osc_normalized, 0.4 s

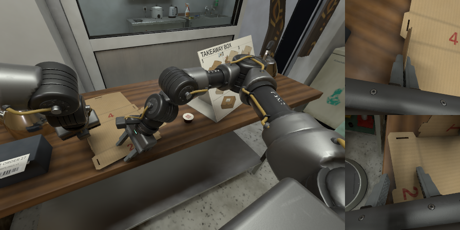R 465 -41 31, 21 61 -76, 92 14 36, 50. L 600 64 47, 54 8 -84, 15 -99 0, 1. Base. Head -29 40. Camera 125 -41 440, 67 -37 -65, -48 -88 0

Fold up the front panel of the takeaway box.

[0.080, 0.012, 0.009, 0.000, 0.000, 0.000, 0.08, -0.001, 0.005, 0.003, 0.000, 0.000, 0.000, 0.99, 0.000, 0.000, 0.000, 0.000, 0.000]
